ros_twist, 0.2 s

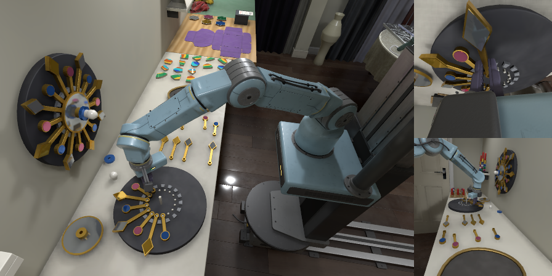R 656 279 849, -5 8 -100, -72 -69 -2, 9. Base. Camera 435 662 1514, 5 -68 -73, -99 -14 6

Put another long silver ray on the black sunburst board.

twist: {linear: {x: -0.003, y: -0.008, z: -0.021}, angular: {x: 0.19, y: -0.02, z: 0.09}}
gripper: {position: 0.000}
cmd_vel: {linear: {x: 0.000, y: 0.000}, angular: {z: 0.00}}
